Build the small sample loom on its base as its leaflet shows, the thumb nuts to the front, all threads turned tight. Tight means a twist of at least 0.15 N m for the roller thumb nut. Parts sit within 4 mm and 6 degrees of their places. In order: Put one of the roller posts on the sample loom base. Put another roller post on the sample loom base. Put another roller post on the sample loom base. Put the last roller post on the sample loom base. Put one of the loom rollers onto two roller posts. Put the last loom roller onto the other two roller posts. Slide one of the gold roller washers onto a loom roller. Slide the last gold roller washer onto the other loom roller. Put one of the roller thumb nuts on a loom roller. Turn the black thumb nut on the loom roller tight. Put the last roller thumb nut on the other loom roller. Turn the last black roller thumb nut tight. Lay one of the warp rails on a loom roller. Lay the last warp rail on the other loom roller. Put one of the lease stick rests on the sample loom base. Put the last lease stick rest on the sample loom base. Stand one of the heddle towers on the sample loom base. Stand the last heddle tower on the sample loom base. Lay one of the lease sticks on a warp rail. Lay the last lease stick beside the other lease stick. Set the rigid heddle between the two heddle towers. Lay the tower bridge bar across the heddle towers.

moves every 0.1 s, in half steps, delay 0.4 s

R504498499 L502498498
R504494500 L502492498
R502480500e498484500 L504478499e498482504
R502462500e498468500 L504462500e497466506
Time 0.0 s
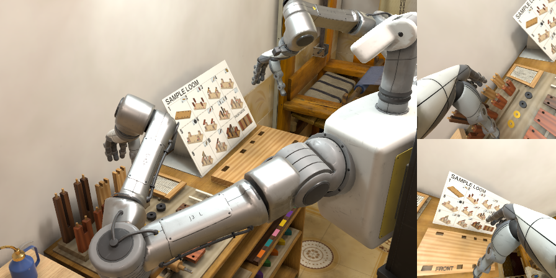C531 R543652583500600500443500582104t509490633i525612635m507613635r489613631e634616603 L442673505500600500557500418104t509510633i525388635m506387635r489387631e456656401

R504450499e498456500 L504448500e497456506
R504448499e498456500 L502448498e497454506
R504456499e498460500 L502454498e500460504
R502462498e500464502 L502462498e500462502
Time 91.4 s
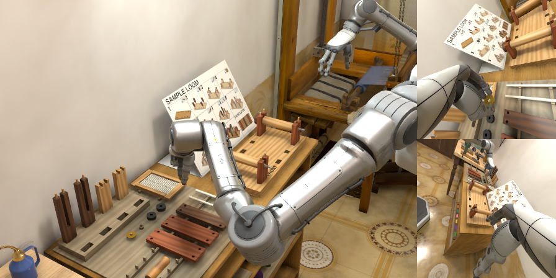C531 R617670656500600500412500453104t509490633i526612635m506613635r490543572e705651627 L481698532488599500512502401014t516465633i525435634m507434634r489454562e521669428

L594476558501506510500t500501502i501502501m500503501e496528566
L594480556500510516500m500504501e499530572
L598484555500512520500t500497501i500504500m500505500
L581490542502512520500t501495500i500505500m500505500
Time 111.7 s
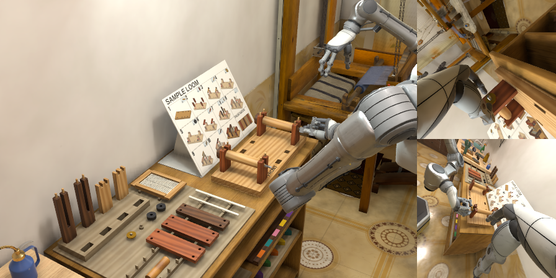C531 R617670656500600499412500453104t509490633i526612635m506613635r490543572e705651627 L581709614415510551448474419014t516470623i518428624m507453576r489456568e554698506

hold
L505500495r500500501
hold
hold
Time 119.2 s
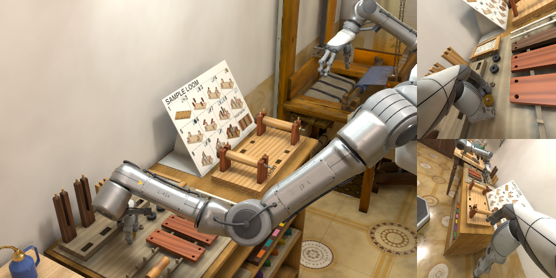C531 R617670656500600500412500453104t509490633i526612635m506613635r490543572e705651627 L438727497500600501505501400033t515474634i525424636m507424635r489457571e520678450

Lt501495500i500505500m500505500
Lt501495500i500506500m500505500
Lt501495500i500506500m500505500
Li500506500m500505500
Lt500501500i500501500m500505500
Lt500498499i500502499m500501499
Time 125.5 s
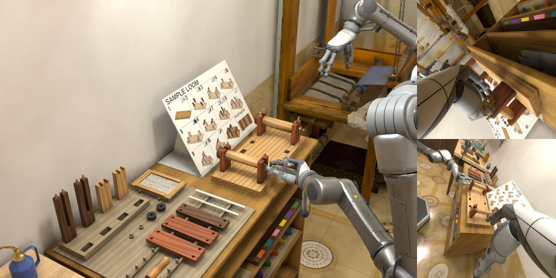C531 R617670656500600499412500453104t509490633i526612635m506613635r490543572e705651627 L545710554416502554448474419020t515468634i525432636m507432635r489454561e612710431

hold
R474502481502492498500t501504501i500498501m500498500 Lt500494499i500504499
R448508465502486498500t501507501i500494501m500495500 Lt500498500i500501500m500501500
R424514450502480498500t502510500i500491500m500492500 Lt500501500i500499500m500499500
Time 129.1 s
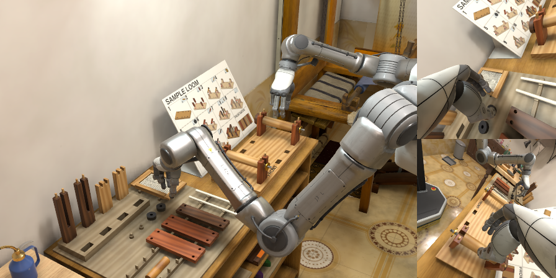C531 R564695623505600507448509415039t514523634i525578635m506578635r489543571e654656618 L462713530497600500542501409036t514475634i526424635m507423636r489456571e541700465

hold
hold
hold
L504498500
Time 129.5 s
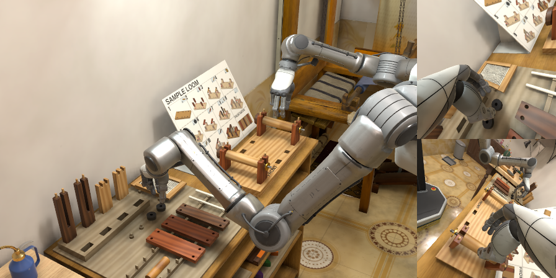C531 R564695623505600507448509415039t514523634i525578635m506578635r489543571e654656618 L457715528501600500544500410036t514475634i526424635m507423636r489456571e536697466

L506496501
L504496500
hold
hold
hold
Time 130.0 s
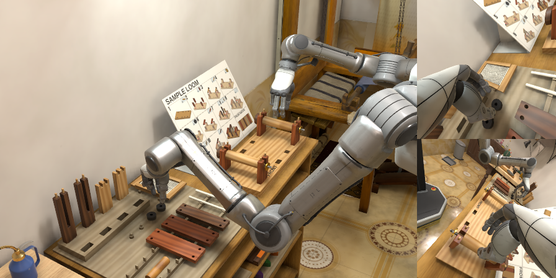C531 R564695623505600507448509415039t514523634i525578635m506578635r489543571e654656618 L457715528500600500544500410036t514475634i526424635m507423636r489456571e537697466

R504518499 L504512499498500502500t500499500m500501500e507504509
R504538499 L504530499
R502550500 L504540500
R502548500 L502538500
R502540498 L502530498
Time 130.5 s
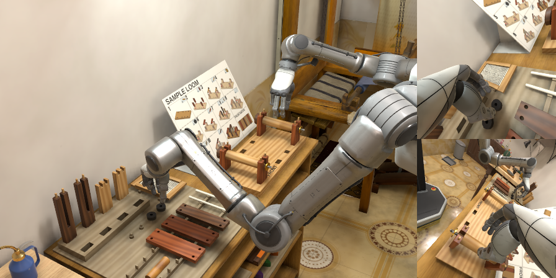C531 R564696623505600507448509415039t514523634i525578635m506578635r489543571e654657617 L457716528500600500544500410036t514475634i526424635m507423636r489456571e537697467

R502528498 L502522498
R504514499
hold
hold
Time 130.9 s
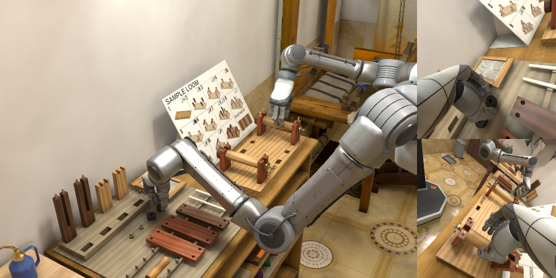C531 R564706623505600507448509415039t514523634i525578635m506578635r489543571e654661615 L457725528500600499544499410034t514474634i526424635m507424636r489456571e540699467

L504498500
hold
hold
Rt501504500i500497500m500497500 Lt501496500i500503500m500504500
Rt501506500i500495500m500496500 L502496498500500502500t501495500i500504500m500506500
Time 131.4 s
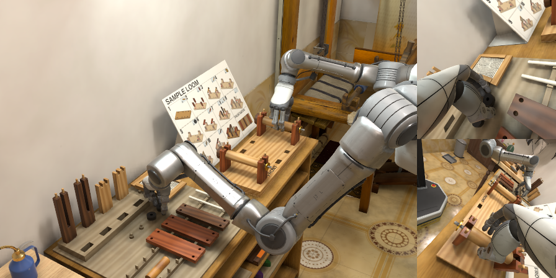C531 R564708623505600507448509415039t514523634i525578635m506578635r489543571e654662615 L457726528500600499544499410034t514474634i526424635m507424636r489456571e540699467

Rm500496500 Lt501495500i500504500
Rt500499500i500495500m500496500 Lt501496500i500504500m500506500
Rt500498500i500495500m500496500 L502498500t500501500i500504500m500501500
Ri500495500m500496500 Lt500501500i500505500
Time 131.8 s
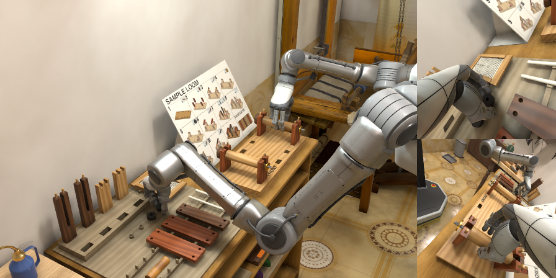C531 R564708623505600507448509415035t514525634i525576635m506576635r489543571e654662615 L457727528499600499544499410029t515472634i526426635m507427636r489456571e541699466

Ri500495500m501496500 Li500505500m500500499
Ri500500499m501496500 L502496500t501494499i500501500m500504499
R502498500i500501500m500495500 L502488500t501486497i499503499m500507498r500500497
Rt501506499i500497499m500499499 L504476500t501487497i499502499m500506498
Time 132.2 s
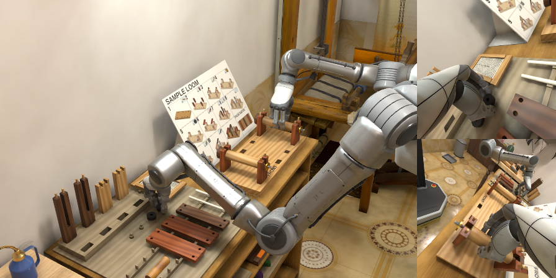C531 R564708623505600507448509415030t514524634i525571636m506571635r489543571e654662615 L457726528499600499544500410025t515472634i526431635m507430636r489456571e541699466

Rt501515497i499492499m499496498r500500497 L510458503t501487496i499504498m500507497r500500497
Rt502522495i499489497m499492496 L517442508t501486496i499506498m500508497r500500497
Rt502523494i498489497m499490496r500500497 L530422516t501484496i499507498m499509497r500500497
Rt502522494i498488496r500500497 L547412524500502502500t501482495i499508498m499510496r500500497
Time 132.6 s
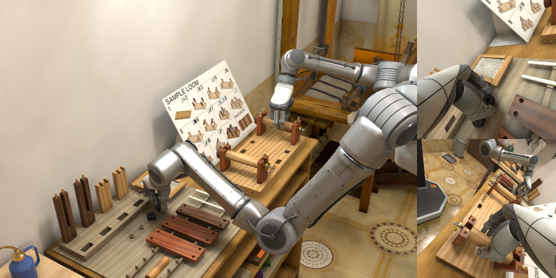C531 R564708623505600507448509415029t514524634i526570635m507569636r489543571e654662615 L457725528499600499544500410022t515469634i525431636m507431636r489456569e540699467

Rt502522494m500490496r500500497 L570424533499504506500t502480494i499509497m499511495r500499497e511510524
Rt502522494r500500497 L592444540499506508500t502480494m500512495r500499497e527520526
Rt502522494r500500497 L601456545499508510500t502480493r500499497e535522523
Rt502522494r500501497 L603462545499508512500t502479494r500499497e534518522
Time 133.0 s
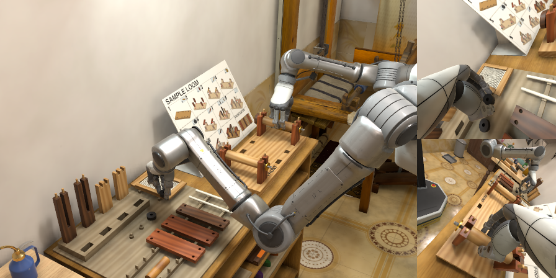C531 R564708623505600507448509415026t515526634i525568635m506568635r490543568e654662615 L463710531498600499544500410021t515469634i525431635m506431636r489456565e539698468

Rt502522494r500501497 L605464545499508512500t501479494e533518524
Rt502522494r500501497 L605466547497510510500t501480494r500499499e531516528
Rt501522494r500501498 L605466547497510512500t501479494e526512531
Rt501522494 L605466547498510514500t501479494e526510533
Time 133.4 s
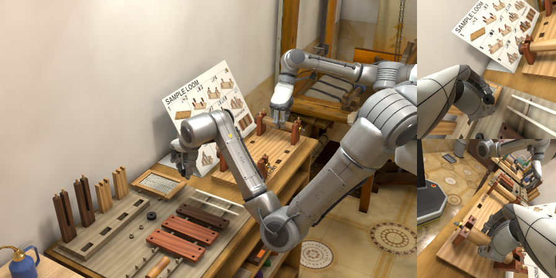C531 R564708623505600507448509415026t515526634i525568635m507568635r490543564e654662615 L480700539491600499540503409021t515469634i526432635m507431635r489455562e544702471

Rt501522494r499502499 L607470546498514518500t501479494e527510530
Rt501522494 L609476546495518524500t501479493
Rt501522494 L609486546494522532500t501479493
Rt501522494 L607494544495526538500t501479493
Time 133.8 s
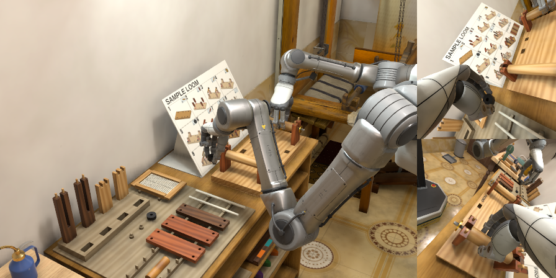C531 R564708623505600507448509415026t515526634i525568635m507568635r489545561e653662615 L501694548481598498534505406021t515469634i526432635m507431635r489454561e551706476

Rt501522494 L598504538495528540500t501480493
Rt501522494 L590510535495528542500t501480493
Rt501522494 L585514533495530542500t501480494
Rt501522494 L583516530495530542500t501480494
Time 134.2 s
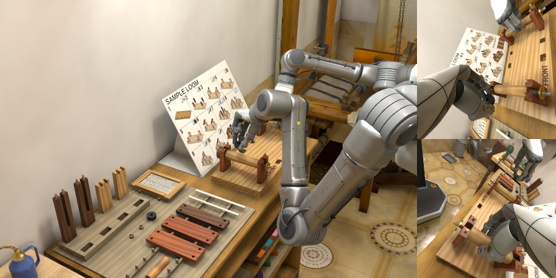C531 R564708623505600507448509415026t515526634i525568635m507568635r489547560e653662615 L525689559457590500517508402021t515469634i526432635m507431635r489454561e558708479

Rt501522494 L581516528495530542500t501480494
Rt501522494 L581516528495528544500t501479494
Rt501522494 L581516530495528544500t501479494
Rt501522494 L583518532499528542500t501479494
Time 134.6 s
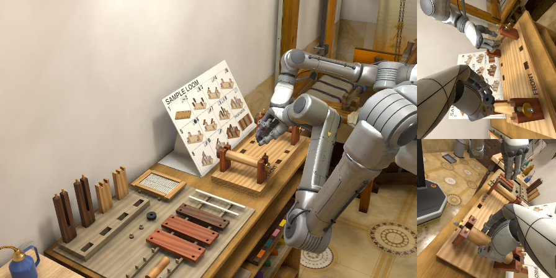C531 R564708623505600507448509415026t515526634i525568635m507568635r489547560e653662615 L540690566435575507497506400021t515469634i526432635m507431635r489454561e560710477

Rt501522494 L584522539511526540500t501479494
Rt501522494 L583526545524522533500t501479493
Rt501522494 L571526543536514519500t501479493e509504489
Rt501522494 L556524539546508504500t501479493e509504489
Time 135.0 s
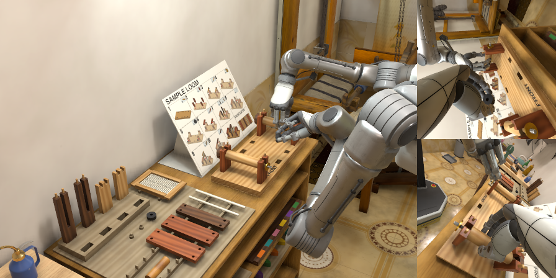C531 R564708623505600507448509415026t515526634i525568635m507568635r489547560e653662615 L558693574415548522474497403021t515469634i526432635m507431635r489454561e561710475

Rt501522494 L538522535551504492500t501480493
Rt500522494 L527520530550500486500t501480493
Rt500522494 L521518529551500482500t501480494
Rt500522494 L521518529551500482500t501480494
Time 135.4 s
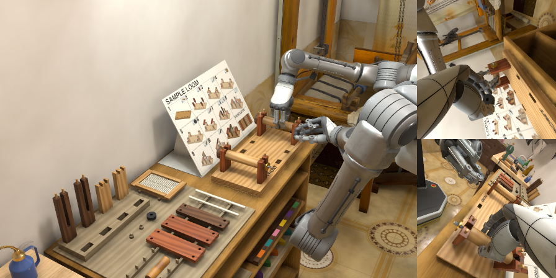C531 R564708623505600507448509415026t515526634i525568635m507568635r489547560e653662615 L572697583412528537465511407021t515469634i526432635m507431635r489454561e564711474

Rt500522494 L521518529551498482500t501480494e504498535
Rt500522494 L521516529549498482500t501480494
Rt500522494 L523516529549498482500t501480494
Rt500522494 L523518529548498484500t501480494
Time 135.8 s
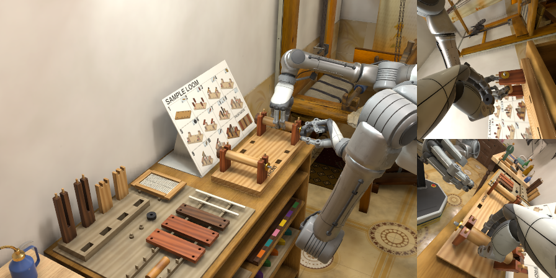C531 R564708623505600507448509415026t515526634i525568635m507568635r489547560e653662615 L579701591414521547469552420021t515469634i526432635m507431635r489454561e569713474

Rt500522494 L523516529549496482500t501480494
Rt500522494 L523516529549496482500t501480494
Rt500522494 L523516527549498482500t501480494
Rt500522494 L523516529549498482500t501480494
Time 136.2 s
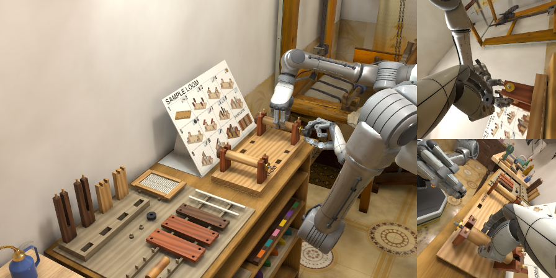C531 R564708623505600507448509415026t515526634i525568635m507568635r489547560e653662615 L583704596415515551477577441021t515469634i526432635m507431635r489454561e571713481

Rt500522494 L523516529547496482500t501480494e558474588
Rt500522494 L519514529542496483500t501480494e553464595
Rt500522494 L499508528530498488500t501480494e531466576
Rt500522494 L481502526515498494500t501480494e508474551
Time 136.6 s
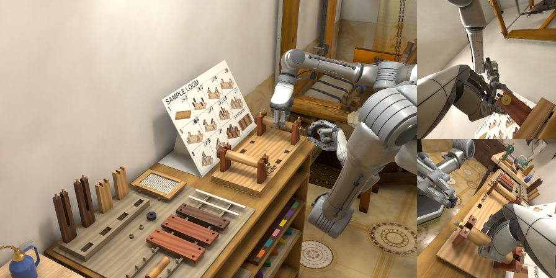C531 R564708623505600507448509415026t515526634i525568635m507568635r489547560e653662615 L588708603416505553491597477021t515469634i526432635m507431635r489454561e583711499

Rt500522494 L480498514504498497500t501480494e499486528
Rt500522494 L492498503t501483495i499506499m499510496r500499499
Rt500522494 Lt500485496i499505499
Rt500522494 Lt500486497m499509497
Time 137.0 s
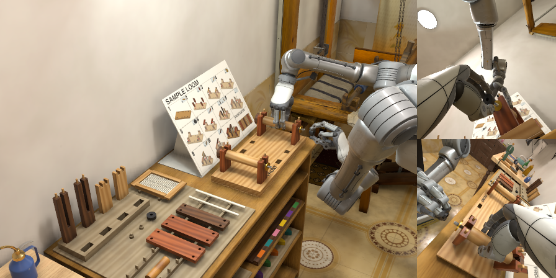C531 R564708623505600507448509415026t515526634i525568635m507568635r489547560e653662615 L588710610415499553499600500021t515469634i526432635m507431635r489454561e589704514

Rt500522494 Lt500486496m500509496
Rt499522494 Lt500486496
Rt499522494 Lt500486496
Rt499522494 L498498498t500485496
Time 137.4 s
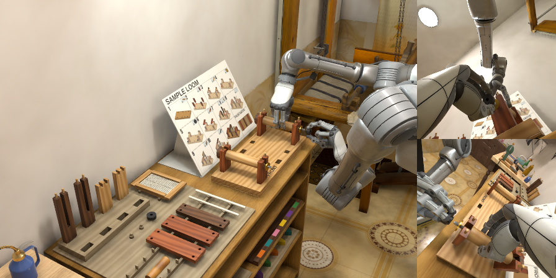C531 R564708623505600507448509415026t515526634i525568635m507568635r489547560e654662615 L587710610415500552500600500022t515469634i526432635m506431635r489453560e589704515

Rt499522494 Lt500485496
Rt499522494 Lt500485496
Rt499522494m499491497 Lt500485496
Rt499522494 Lt500485496
Rt499522494 L498498500t500485496
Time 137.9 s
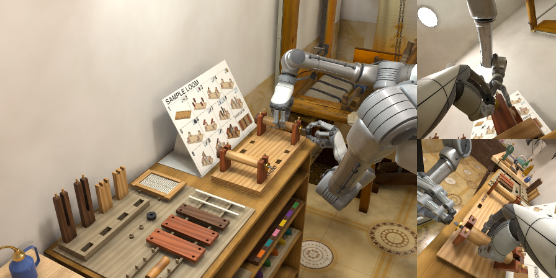C531 R564708623505600507448509415026t515526634i525568635m507568635r489547560e653662615 L587711610415500552500600500022t515469634i526432635m507431635r489453560e589704515

Rt499522494 L496498501t500485496
Rt499522494 L493498505500498500500t500485496e496492516
Rt499522494 L491498505t500485496e494490517
Rt499522494 L489498505t500485496e492490515
Rt499522494 L487498504t500485496e492490513
Rt499522494 L487498504t500485496e492492513
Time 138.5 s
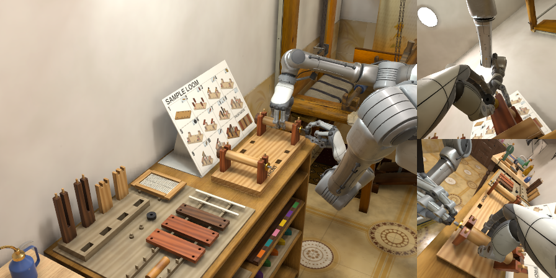C531 R564708623505600507448509415026t515526634i525568635m506568635r489547560e653662615 L586711611414500552500600500022t515469634i526432635m507431635r489453560e588703516

Rt499522494 L487496504t500485496e493492511
Rt498522494 L492496503t500485496e495494509
Rt498522494 Lt500485496
Rt498522494 Lt500485496
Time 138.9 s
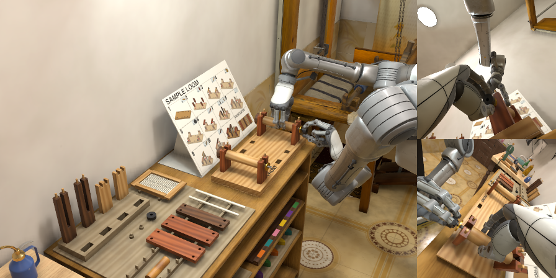C531 R564708623505600507448509415026t515526634i525568635m506568635r489547560e654662615 L584711613414500551500600500022t515469634i526432635m507431635r489453560e586701519

Rt498522494 L500498498t500485496
Rt498522494 Lt500485496
Rt498522494 L498498500t500485496
Rt498522494 L496498501t500485496
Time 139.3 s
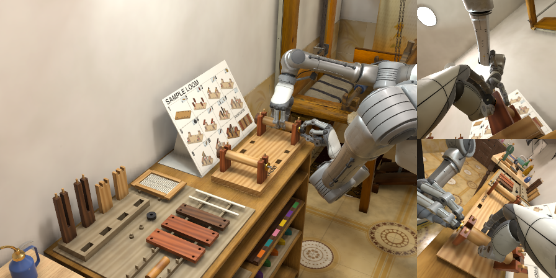C531 R564708623505600507448509415026t515526634i525568635m506568635r489547560e654662615 L583710613414500551500600500022t515469634i526432635m507431635r489453560e585701519

Rt498522494 L496498501487500508500t500485496
Rt498522494 L498498500463500524500t500485496e443500485
Rt498522494i499489497 L498498498439500537500t500484496
Rt498522494 L496500498424502547500t500482495i499506498m500510496
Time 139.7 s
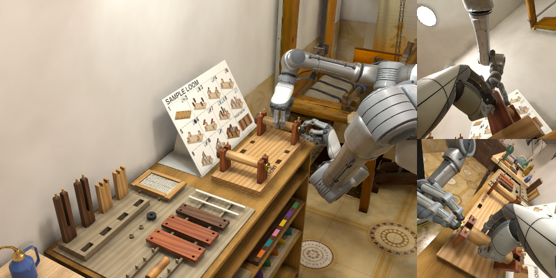C531 R564708623505600507448509415026t515526634i525568635m506568635r489547560e654662615 L582710614414500551500600500022t515469634i526432635m507431635r489453560e585701519

Rt497522494 L496500498415502554500t500480494i499507498m500511496
Rt497522494 L498500498412502556500t500479493i499508497e403482466
Rt497522494 L498498498410502555500t500480494
Rt497522494 L498498498410502555500t500480494e434478480
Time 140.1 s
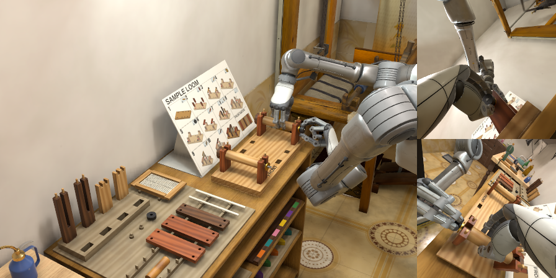C531 R564708623505600507448509415026t515526634i526568635m506568635r489547560e653662615 L582710614414500551477589462021t515469634i526432635m507431635r489453560e570701514

Rt497522494 L498498498410502555500t500480494
Rt497522494m500491496 L500498498413502554500t500480494m499512495e469476508
Rt497522494 L500498498413502554500t500480494
Rt497522494 L500498500411502553500t500480494e492466547
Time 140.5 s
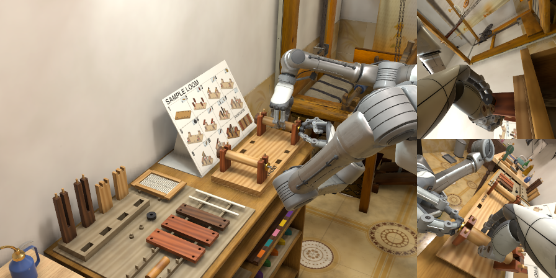C531 R564708623505600507448509415026t515526634i526568635m506568635r489547560e653662615 L582711614414499552451534419021t515469634i526432635m507431635r489453560e554697508

Rt497522494 L500498500411500553500t500480494
Rt497522494 L500498500411500553500t500480494e512450582
Rt497522494 L500498498411500553500t500480493e521444591
Rt497522494 L500498500411498553500t500479493
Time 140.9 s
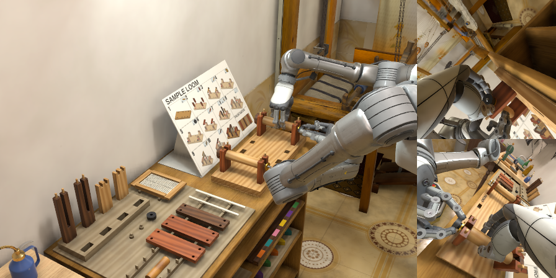C531 R564708623505600507448509415026t515526634i526568635m507568635r489547560e653662615 L582711614415499553451460422021t515469634i526432635m507431635r489453560e549692512

Rt497522494 L500496500411496553500t500479493
Rt497522494 L500496498411496553500t500479494m499511496
Rt497522494 L500498498417498548500t500479494e562454568
Rt497522494i498488496 L504498500428498541500t500479494e550408587
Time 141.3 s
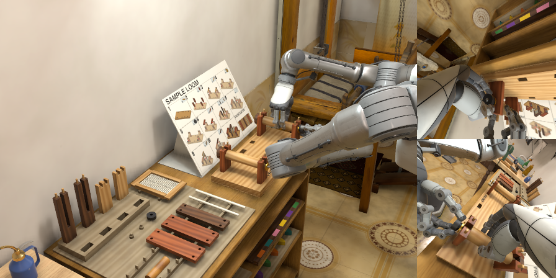C531 R564708623505600507448509415026t515526634i526568635m507568635r489547560e653662615 L582711613416499555475412461021t515469634i526433634m507431635r489453560e551684525

Rt497522494 L500496500450496530500t500479494i499506499e534394581
Rt497522494 L498496500476496515500t500478493
Rt497522494m500491497 Lt500478493
Rt497522494 Lt500482494i499505498m500509496
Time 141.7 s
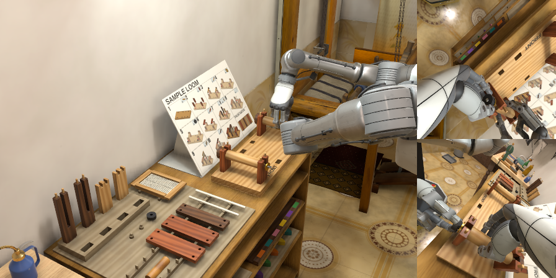C531 R564708623505600507448509415026t515526634i526568636m507568635r489547560e653662615 L582711613416501554512403521021t515470634i526433634m506432635r489453560e563675540

Rt497522494 Lt500480494i498506498m500510496
Rt496522494 Lt499486496i499504499m500508497
Rt496522494 L498498498500500500500t499493498i500502499m500504498e499492506
Rt496522494 L498498498498500502500t500500501i501500500m500501500e501484508
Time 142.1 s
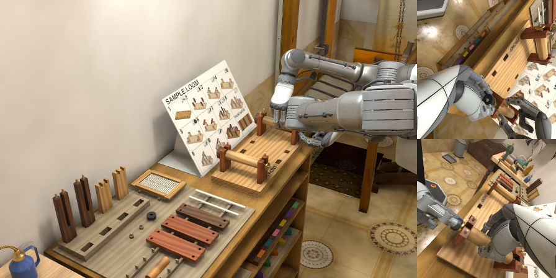C531 R564708623505600507448509415026t515526634i526568635m507568635r489547560e654662615 L582710614415501553522409537021t515469634i526433635m506432635r489453560e567662551

Rt496522494 L498498500513498494500t500501500m500499500e489480507
Rt496522494 L500496500539498477500i500499500
Rt496522494 L500496498563498462500t500500499m500499500
Rt496522494 L498498498581498452500i500498500m500499500
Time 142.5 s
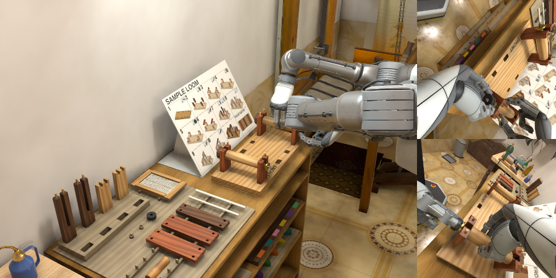C531 R564708623505600507447509415026t515526634i526568635m507568635r489547560e654662615 L582710614415501553522410537023t515470634i526432635m506431635r489453560e567660551

Rt496522494 L498498498587500446500t499504499i500494500m500495499r500500501
Rt496522494 L500498496589502447500t499504500i499493500r500502505
Rt496522494 L500498496589502447500i499495500m500496500r500503507
Rt496522494 L499500496591500447500t500501501r500503507
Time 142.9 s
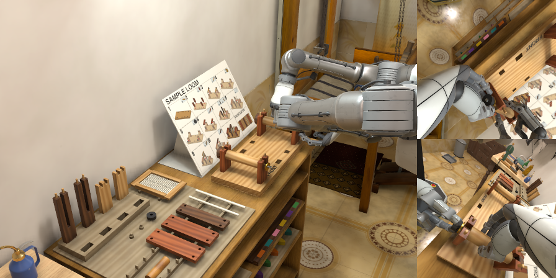C531 R564708623505600507448509415026t515526634i526568635m507568635r489547560e654662615 L582710614414501552498400498026t515471634i526430635m506429636r489453560e557662547

Rt496522494 L499500496591500447500r500501506
Rt496522494 L500500496591502447500t500499500r500501504
Rt496522494 L502500496591502449500r500500503e495554439
Rt496522494 L500500498591502449500
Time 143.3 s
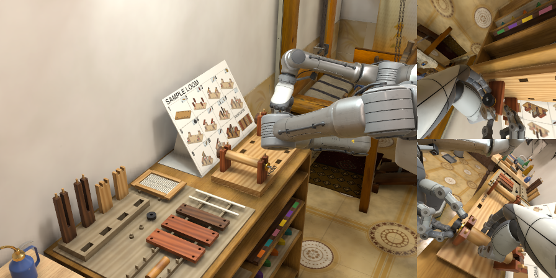C531 R564708623505600507447509415026t515526634i526568635m507568635r489547560e654662615 L582710614414501551463430440035t514475634i525424635m506424635r489456566e545671533

Rt496522494 L500500498591502449500r500500501e524544469
Rt496522494 L502502498591502449500
Rt496522494 L502502498591502449500e559542497
Rt496522494 L502500498589500449500
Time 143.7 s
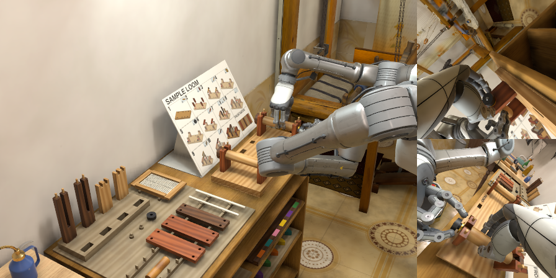C531 R564708623505600507447509415026t515526634i526568635m507568635r489547560e654662615 L582710614414502551449499414034t514474634i525424635m506424635r489456571e544683520

Rt496522494 L502498498589500449500
Rt496522494 L504500499589500447500
Rt496522494 L504500499585500450500
Rt496522494 L504498499574498457500
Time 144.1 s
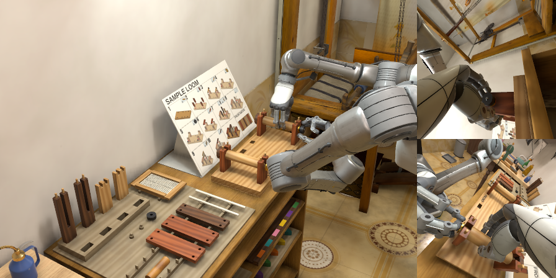C531 R564708623505600507447509415026t515526634i526568635m507568635r489547560e654662615 L581710614415501552462568437034t514474634i525424635m506424635r489457571e555692518

Rt496522494 L502498496552498470500
Rt496522494 L502500496524498485500
Rt496522494 L500498496
Rt496522494 L500498496500500500500
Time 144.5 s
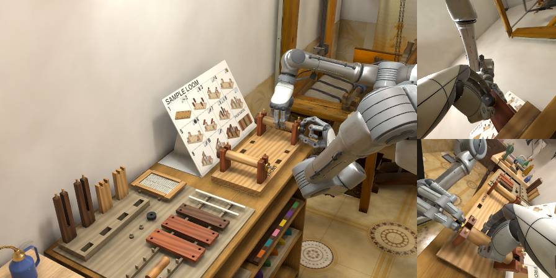C531 R564708623505600507447509415026t515526634i526568635m507568635r489547560e654662615 L582711614415500553494599490034t514474634i525424635m506424635r489457571e577698522

Rt496522494 L500498498
Rt496522494 Lt500497500i500502500m500503500
Rt496522494 L502496498498498502500t501496500i500503500m500505500
Rt496522494 Lt501496500i500503500
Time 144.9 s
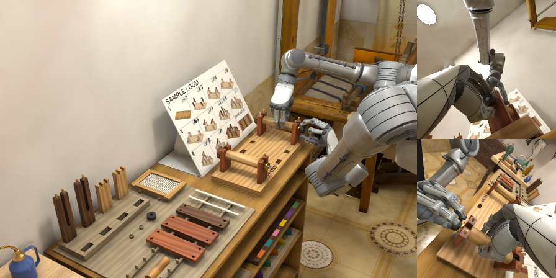C531 R564708623505600507448509415026t515526634i526568635m507568635r489547560e654662615 L582711613415500552501600500034t514474634i525424635m506424635r489457571e582698523

Rt496522494 Lt501496500i500503500m500505500
Rt496522494 Lt501497500i500503500m500505500
Rt496522494 Lt501496500i500503500m500505500
Rt496522494 L500498498487500508500t500501500i500503500m501500500
